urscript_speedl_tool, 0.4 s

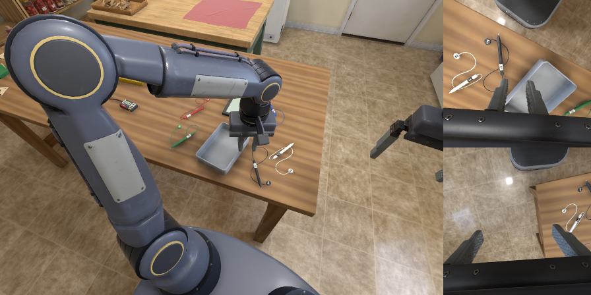R 377 362 221, 0 100 0, -89 0 45, 110. L 74 487 354, -1 100 0, -100 -1 -2, 28. Camera 624, 0 81 58, 100 0 0

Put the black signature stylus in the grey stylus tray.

speedl(in_tool([0.001, -0.007, 0.001, 0.00, 0.00, 0.00]), a=5) # right
rq_move(0) # right
speedl(in_tool([0.070, -0.093, 0.078, 0.01, 0.00, -0.23]), a=5) # left
rq_move(190) # left
